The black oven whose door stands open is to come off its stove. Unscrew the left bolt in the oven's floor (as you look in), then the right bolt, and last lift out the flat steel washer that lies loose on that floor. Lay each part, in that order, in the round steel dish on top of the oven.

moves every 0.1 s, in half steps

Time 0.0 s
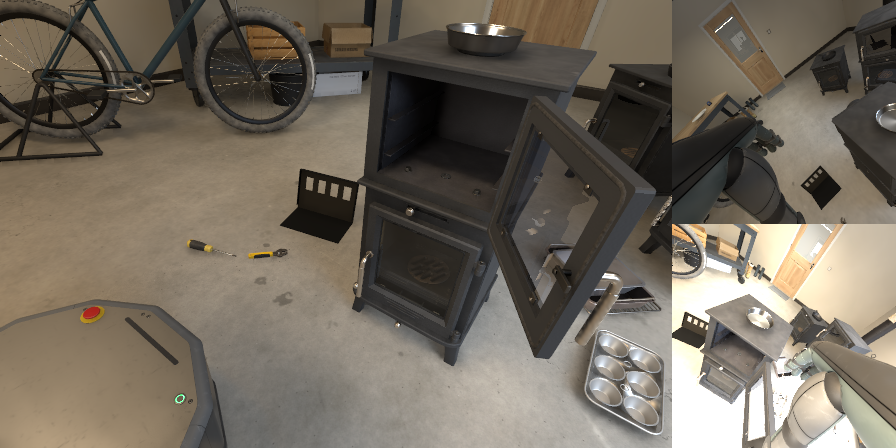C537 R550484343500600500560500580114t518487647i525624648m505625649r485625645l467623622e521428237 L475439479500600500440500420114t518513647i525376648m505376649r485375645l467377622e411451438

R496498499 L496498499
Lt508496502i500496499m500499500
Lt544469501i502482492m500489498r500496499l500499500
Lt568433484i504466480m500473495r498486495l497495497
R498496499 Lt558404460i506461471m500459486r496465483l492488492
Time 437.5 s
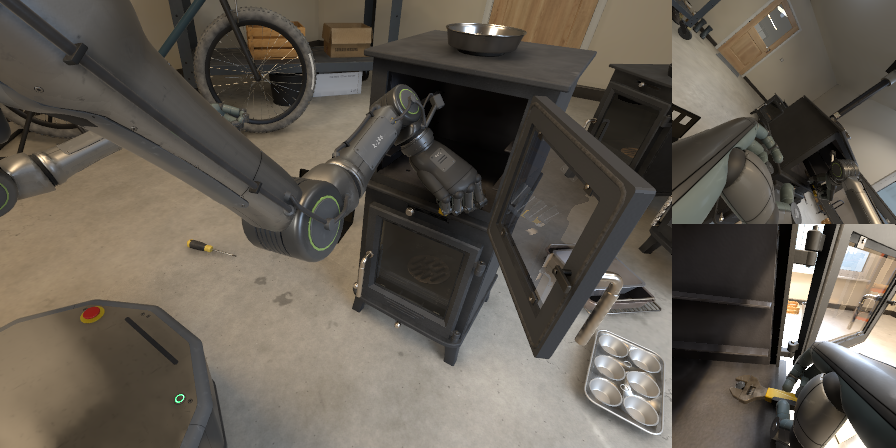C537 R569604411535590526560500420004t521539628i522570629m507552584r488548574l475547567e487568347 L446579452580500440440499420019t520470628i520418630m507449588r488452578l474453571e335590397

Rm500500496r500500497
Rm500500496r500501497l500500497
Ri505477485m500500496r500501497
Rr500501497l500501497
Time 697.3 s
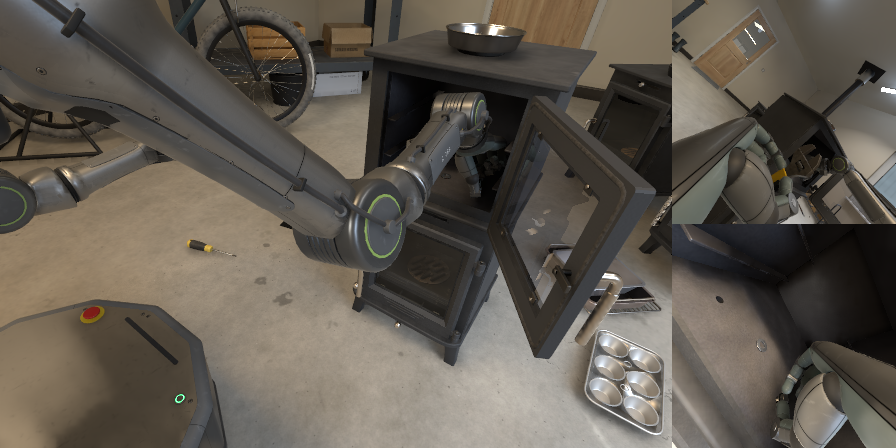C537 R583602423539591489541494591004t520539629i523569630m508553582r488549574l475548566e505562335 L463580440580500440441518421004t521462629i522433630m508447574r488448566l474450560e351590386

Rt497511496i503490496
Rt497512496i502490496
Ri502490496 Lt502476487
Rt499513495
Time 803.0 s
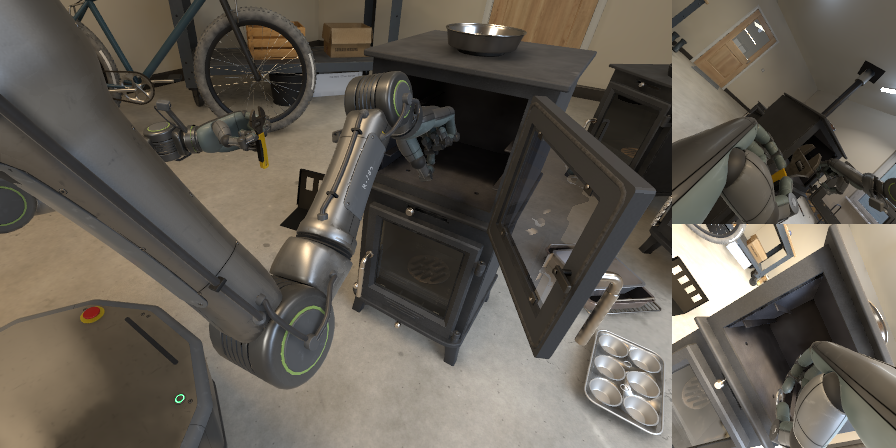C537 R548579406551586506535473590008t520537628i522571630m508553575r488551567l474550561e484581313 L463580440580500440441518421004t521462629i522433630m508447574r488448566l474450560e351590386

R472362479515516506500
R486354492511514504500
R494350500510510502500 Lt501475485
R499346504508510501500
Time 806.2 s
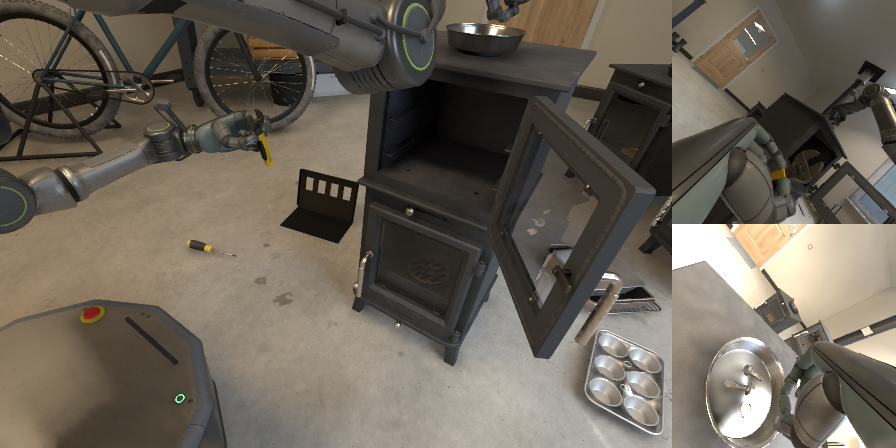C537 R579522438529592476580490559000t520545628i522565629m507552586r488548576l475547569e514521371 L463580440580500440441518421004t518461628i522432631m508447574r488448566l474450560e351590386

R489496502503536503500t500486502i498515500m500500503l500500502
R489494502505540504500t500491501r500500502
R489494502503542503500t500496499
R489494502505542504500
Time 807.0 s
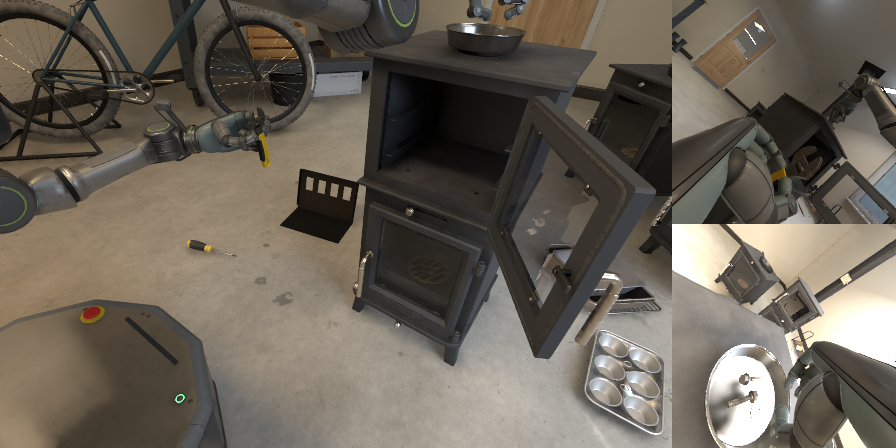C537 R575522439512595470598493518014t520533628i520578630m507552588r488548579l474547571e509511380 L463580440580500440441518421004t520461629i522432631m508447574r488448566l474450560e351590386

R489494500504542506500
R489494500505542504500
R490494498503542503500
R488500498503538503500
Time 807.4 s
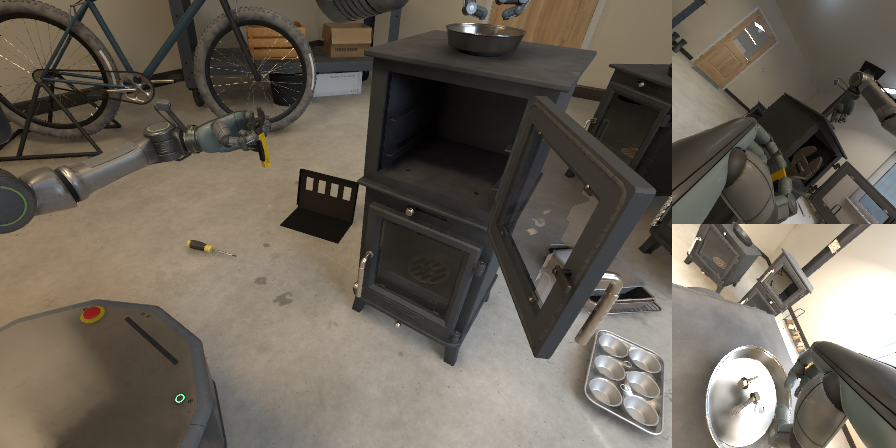C537 R574521439502596471600496494014t520533628i520578630m507552588r488548579l474547571e507502385 L463580440580500440441518421004t520461629i522432631m508447574r488448566l474450560e351590386

R488508498503532503500
R488520498503524503500
R489532496501518503500
R489540496502512501500
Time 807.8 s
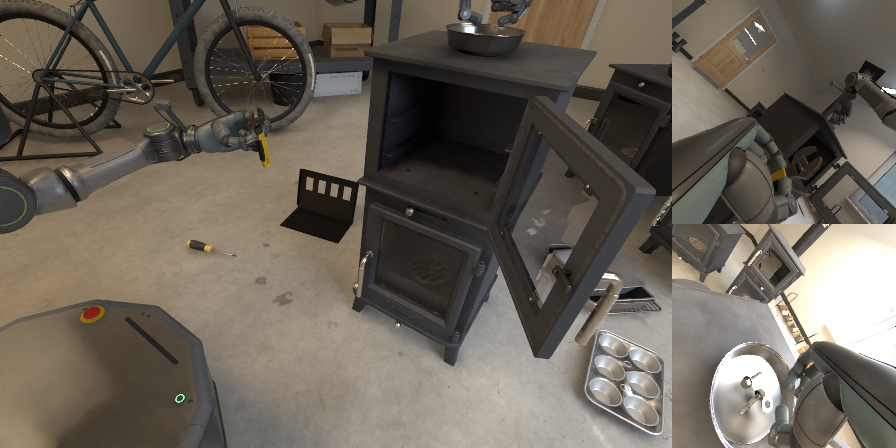C537 R572525439496596472598498481014t520533628i520578630m507552588r488548579l474547571e506497387 L463580440580500440441517421004t520461629i522432631m508447574r488448566l474450560e351590386

R489542494500510500500
R491536495
R493522495500504500500
hold
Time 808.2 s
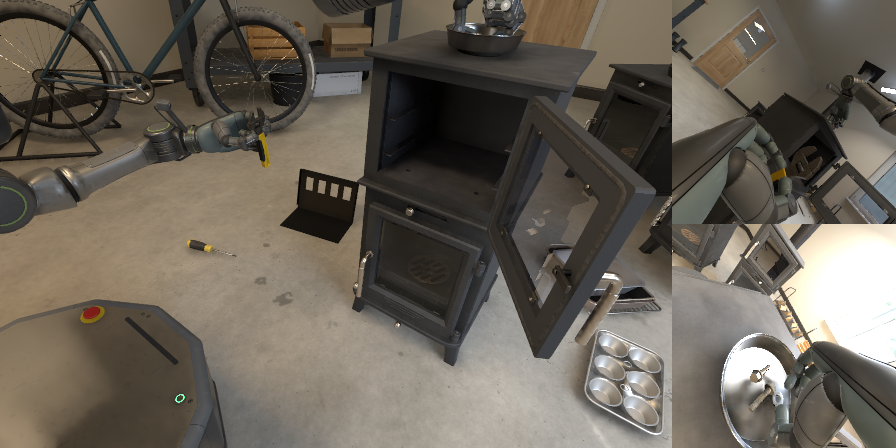C537 R571531439495596472597498477014t520533628i520578630m507552588r488548579l474547571e505500387 L463580440580500440441517421004t520461629i522432631m508447574r488448566l474450560e351590386

hold
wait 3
R497498497
R495498496
hold
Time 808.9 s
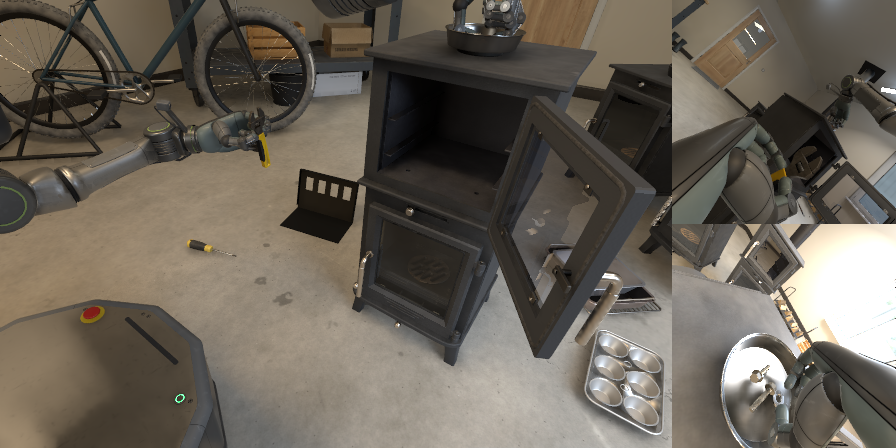C537 R571531438495596473597498477014t521533628i520578630m507552588r488548579l474547571e505501387 L463580440580500440441518421004t520461629i522432631m508447574r488448566l474450560e351590386

hold
hold
R497500497503510499500t500501501i500498500
R499500497505520498500t500501500i500498499
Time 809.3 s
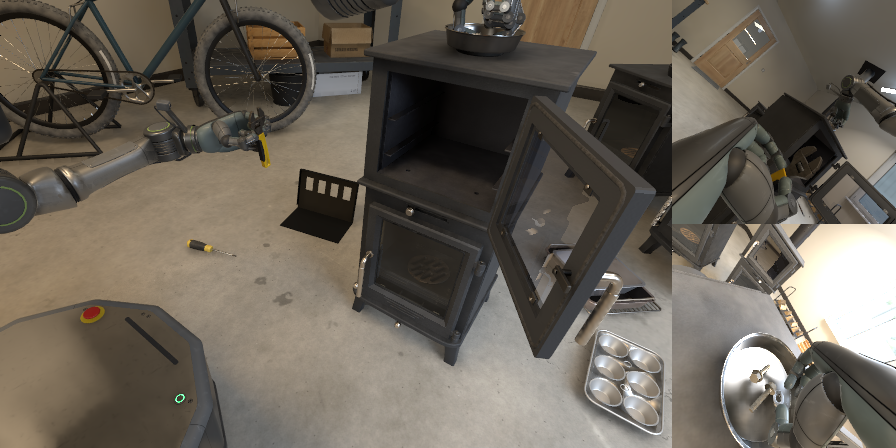C537 R570531438495596473597498476013t521534628i521578630m507552588r488548579l474547571e505501387 L463580440580500440441518421004t520461629i522432631m508447574r488448566l474450560e351590386

R500502496508528497500t500504498i501496498m500500497r500501497l500500498
R500500496510528497500t500505498i501495498m500500496r500500496l501500497
R498500495507522498500t500500501i500500501m500500501r500500501l500500501
Rt500498501r500500502
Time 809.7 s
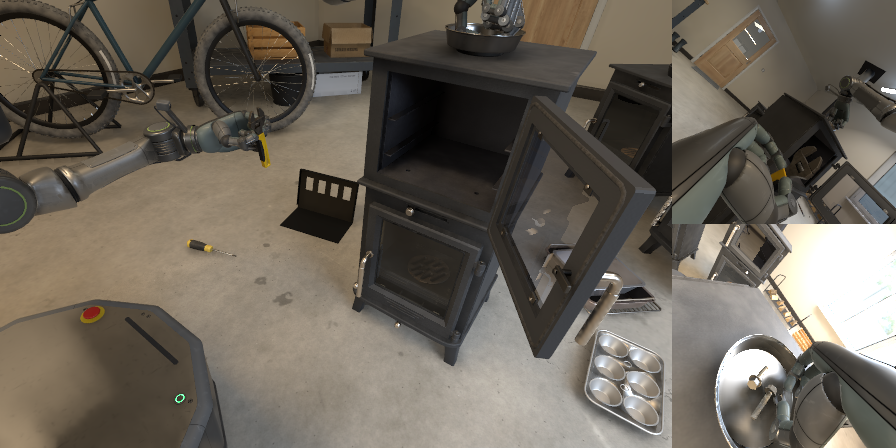C537 R571532438493597478593499462007t521537627i521574629m508552586r488548576l475547569e505496388 L463580440580500440441518421004t520461629i522432631m508447574r488448566l474450560e351590386

Rl500500502
Rt500499500i500501500
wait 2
R497500497
R497504497
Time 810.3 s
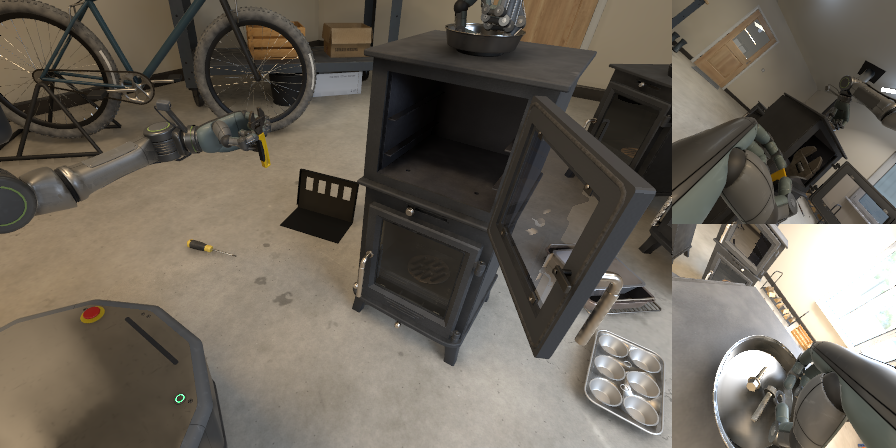C537 R571532438492597479592499460011t521535628i521576630m508552589r488548578l474547571e505495388 L463580440580500440441518421004t520461629i522432631m508447574r488448566l474450560e351590386

R497508497
R497510497
R497510497
R497510497
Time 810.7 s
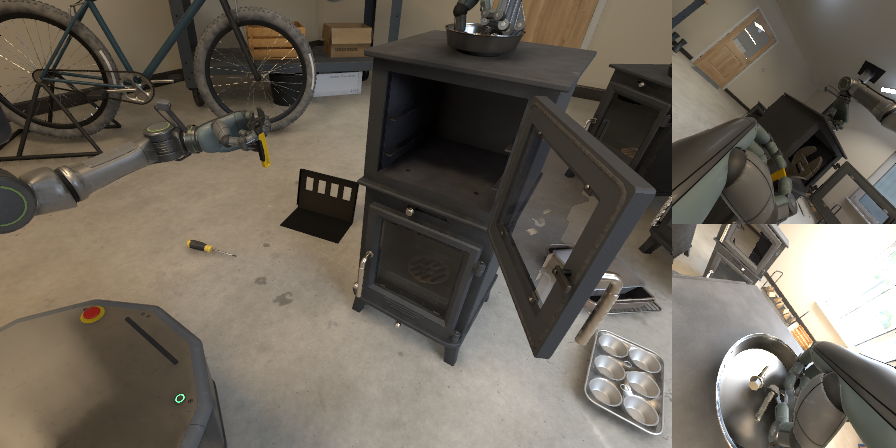C537 R571533438492597479592499460011t521535628i521576629m508552589r488548578l474547571e505496388 L463580440580500440441518421004t520461629i522432631m508447574r488448566l474450560e351590386

R497498497
hold
hold
Ri499500501
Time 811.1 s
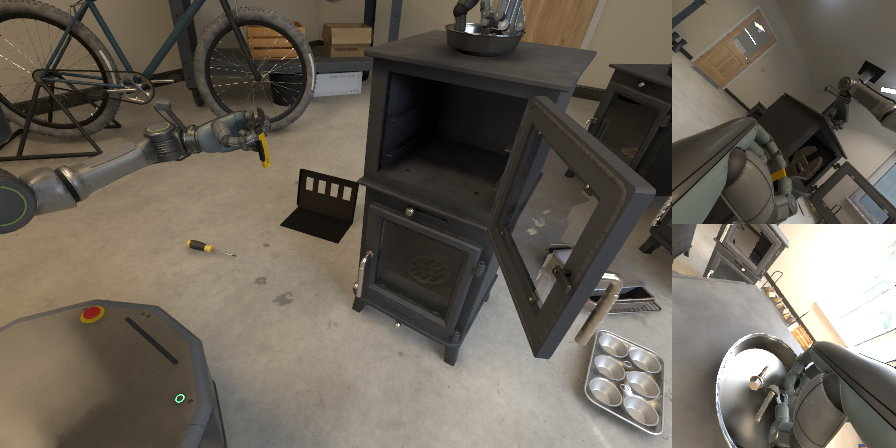C537 R571533438492597479592499460011t521535628i521576629m508552589r488548578l474547571e505496388 L463580440580500440441518421004t520461629i522432631m508447574r488448566l474450560e351590386

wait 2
R497498497
Rt500504500i500496500
Rt500505500i501495500
Ri501495500
Rt500499500i500498500
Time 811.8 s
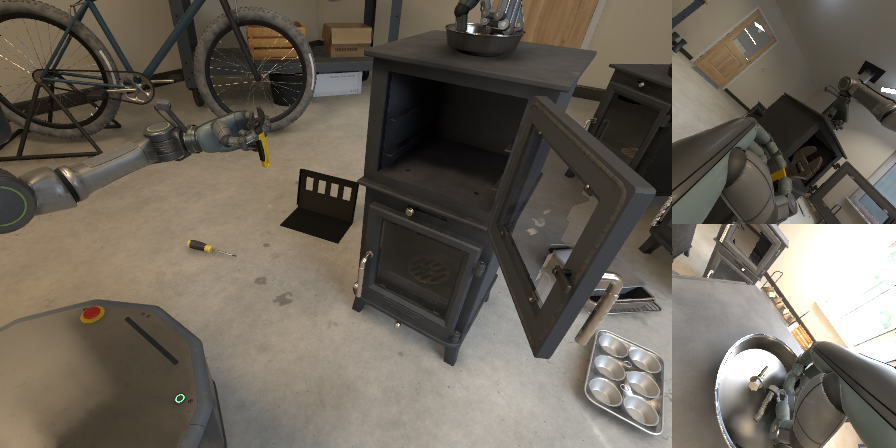C537 R571533438492597479592499460007t521538628i521573630m508552589r488548578l474547571e505496388 L463580440580500440441518421004t520461629i522432631m508447574r488448566l474450560e351590386

Rt500500499i500498499m500500499
R496500499t501503498i501496498m500500496r500500497l501500497
Rt501504498i501496498
Rt501506498i501495498m500500496r500500496l501501497
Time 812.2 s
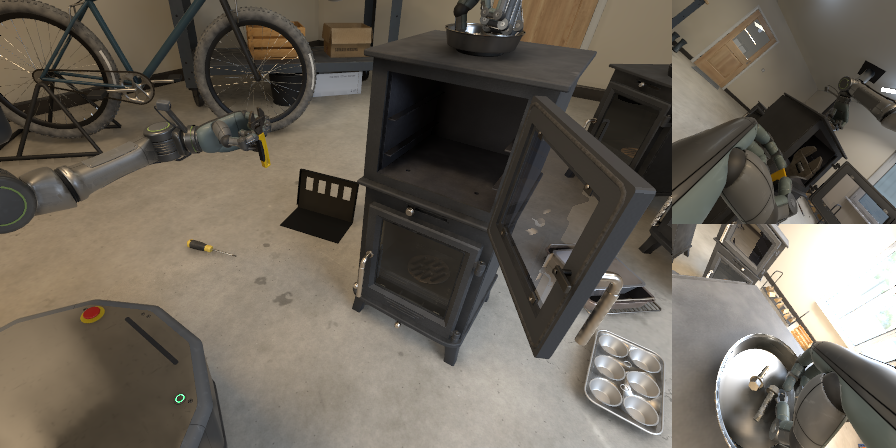C537 R571533438492597479592499460007t521537628i522572630m508552585r488548576l475547569e505496388 L463580440580500440441518421004t520461629i522432631m508447574r488448566l474450560e351590386

R497500497m500500496r500500497l501501497
Rm500500496r500500497l501501497
Rm500500496r500500497l500500497 Lt505476487i506523482
Rm500500496r500501497l500500497
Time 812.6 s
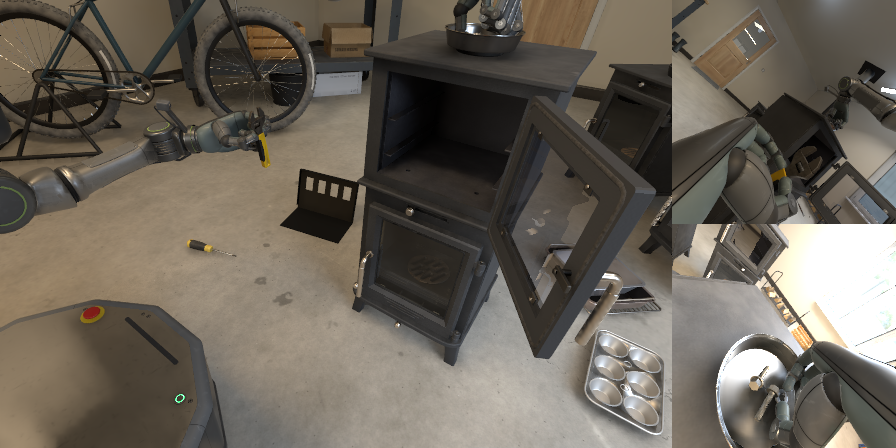C537 R571533438492597479592499460007t521537628i522573630m508552580r488548572l475548565e505496388 L463580440580500440441518421004t520461629i522433631m508447574r488448566l474450560e351590386

hold
R497502497m500500497r500501497l500501497
hold
R497500497m500501498r500501497
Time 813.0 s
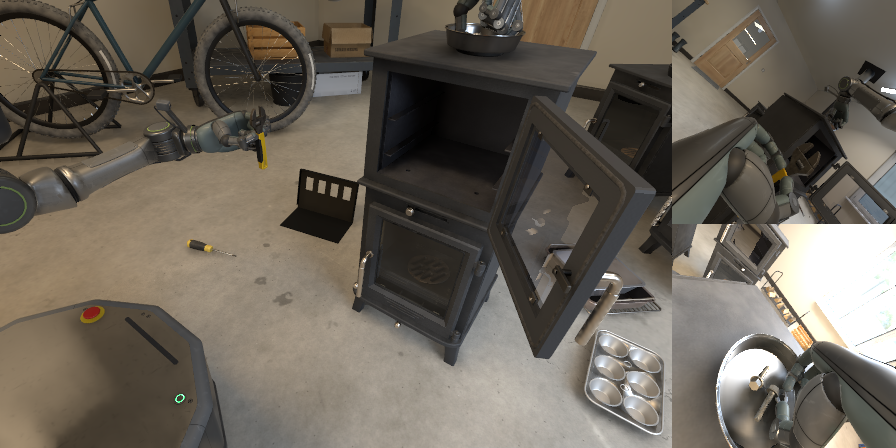C537 R571533438492597479592499460007t521537628i522573630m508552576r488549569l474548562e505496388 L463580440580500440441518421004t522462629i522433630m508447574r488448566l474450560e351590386

Rl500501499
hold
Rm500501499r499502499
R497502497
hold
R497500497
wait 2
R497494497
R497488497
R500482496
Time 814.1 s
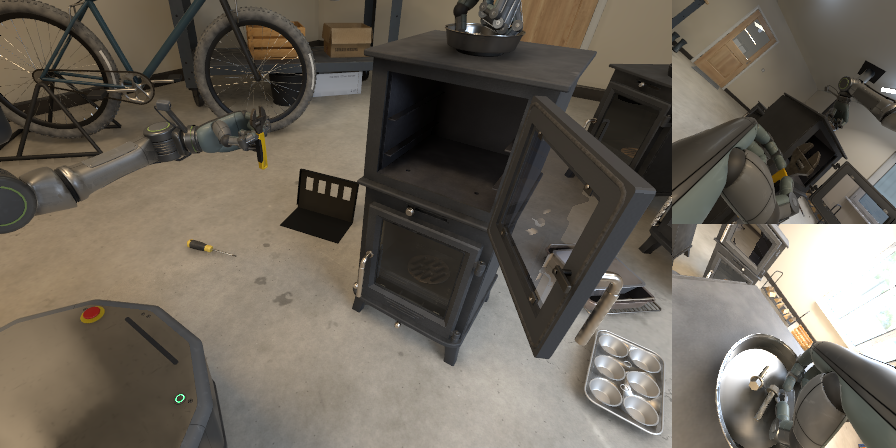C537 R571533438492597479592499460008t521537628i522573630m508554575r488551567l474549561e505495388 L463580440580500440441517421004t522462629i522433630m508447574r488448566l474450560e351590386

R502478494
R502480494
hold
hold
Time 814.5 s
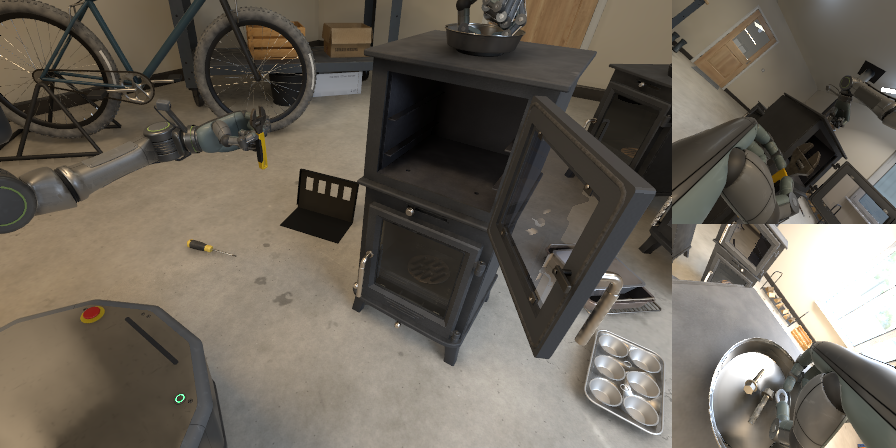C537 R571530438492597479592499460008t521538628i521573630m508554575r488551567l474549561e505494388 L463580440580500440441518421004t522462629i522433630m508447574r488448566l474450560e351590386

hold
Lt502476486
hold
R497500497
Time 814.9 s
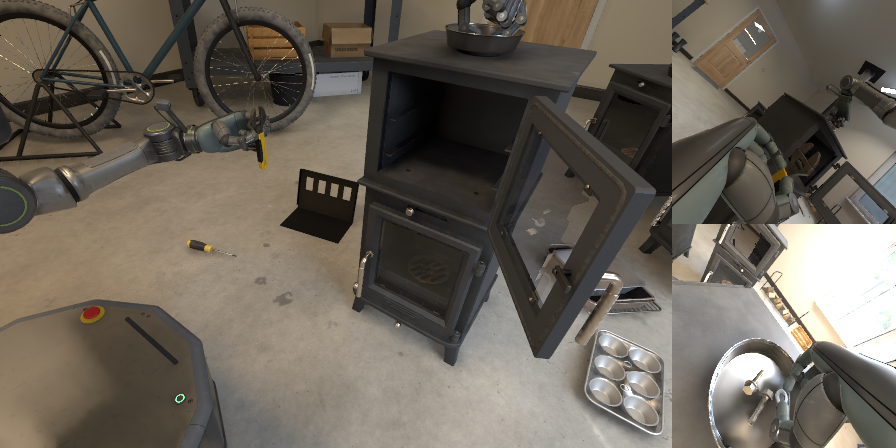C537 R571530438492597479592499460008t521538628i521573630m508554575r488551567l474549561e505493388 L463580440580500440441518421004t522462629i522433630m508447574r488448566l474450560e351590386

R497504497
R497510497
R497512497
R497514497
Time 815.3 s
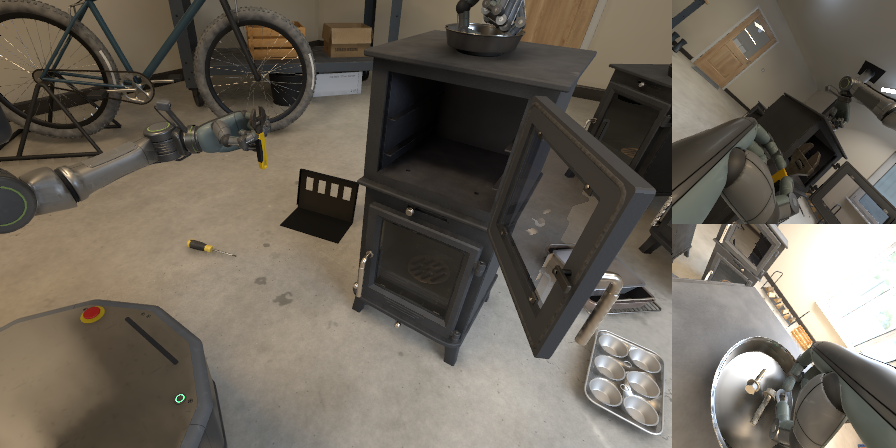C537 R571532438492597479592499460008t521538628i521573630m508554575r488551567l474549561e505494388 L463580440580500440441518421004t522462629i522433630m508447574r488448566l474450560e351590386

R497512497
R497510497
R497506497
R497498497
hold
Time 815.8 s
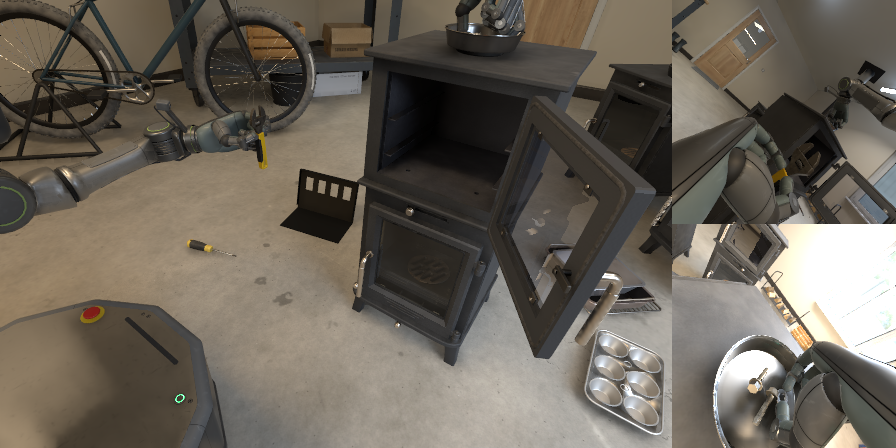C537 R572533438492597479592499460008t521538628i521573630m508554575r488551567l474549561e505495388 L463580440580500440441518421004t522462629i522433630m508447574r488448566l474450560e351590386

hold
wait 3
Rt500503499i500496499
R495498496t500501500i500499500
Rt500499500i500501500
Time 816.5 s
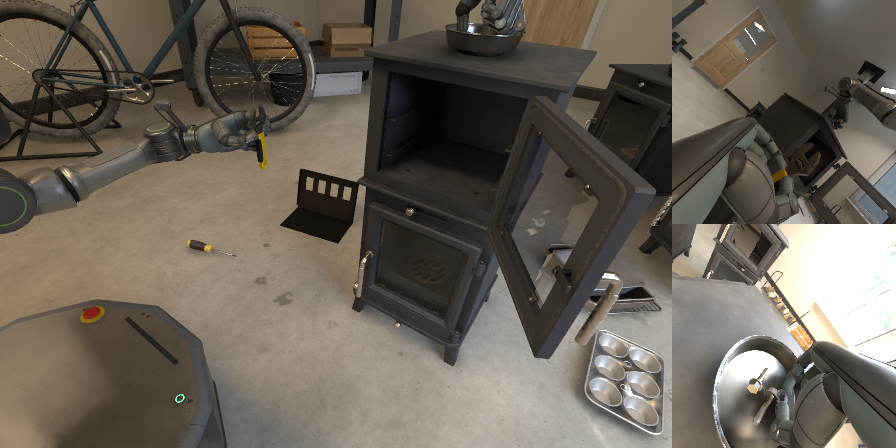C537 R571533438492597479592499460008t521537628i521572630m508554575r488551567l474549561e505495388 L463580440580500440441518421004t522462629i522433630m508447574r488448566l474450560e351590386

hold
Rt500498500i500502500 Lt501476486
Rt500498500i500502500
Ri500503500
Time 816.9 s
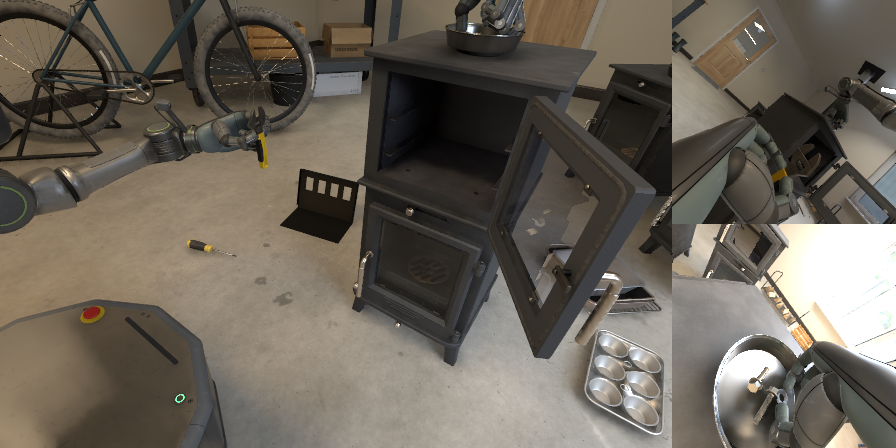C537 R571533438492597479592499460011t521535628i521574629m508554575r488551567l474549561e505495388 L463580440580500440441518421004t521462629i522433630m508447574r488448566l474450560e351590386

hold
hold
Ri499502501
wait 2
R497480497503498497500 L491500507502496507500
R496464499508496495500i500501500 L480504518503494514500
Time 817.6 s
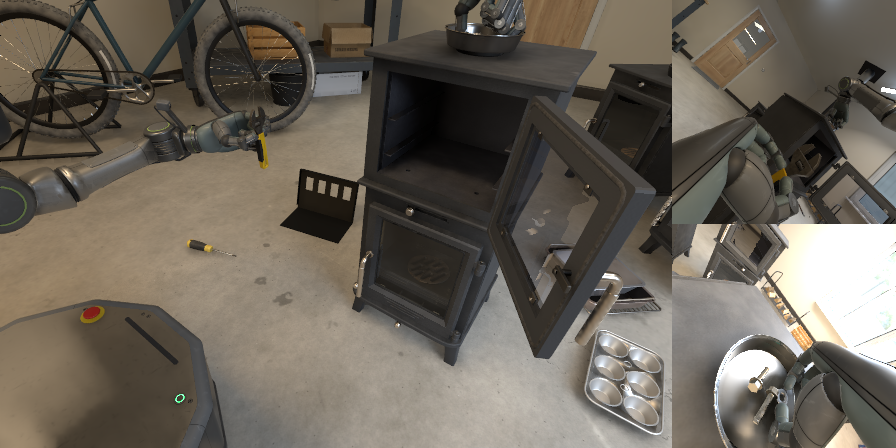C537 R571533438492597479592498460012t521535628i521577630m508554575r488551567l474549561e505496388 L463580440581501441441517421004t521462629i522433630m508447574r488448566l474450560e351590386

R496448500512494492500m500499502r500499502l500499502 L469510531506490524500
R496442500512492490500m500499507r500500504 L460512538508486529500
R492444499513488488500m500498509r500498507l501498506 L458514544509484533500
R488448498515484484500m500499509r500499504l501499504 L454514547510482536500
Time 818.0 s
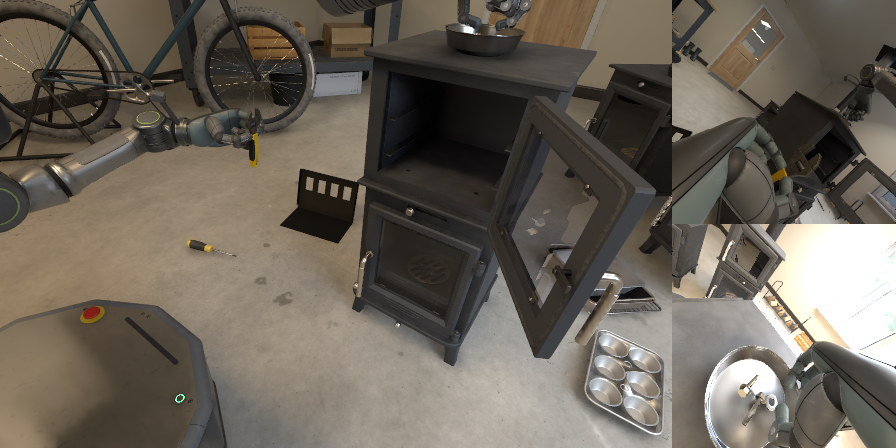C537 R571525439499599485593496464012t521535628i521577630m508552581r488550571l474548564e506501386 L458583445583514446444512418004t521462629i522433630m508447574r488448566l474450560e346590387

R483452494518480481500m500500506r500496505 L454514549510482536500
R480456490520476475500m500500504r500498504l500500502 L454514547510482536500
R479456488521472474500 L454514547510484536500
R476460484521470474500r500500502l500500502 L456514548510484536500
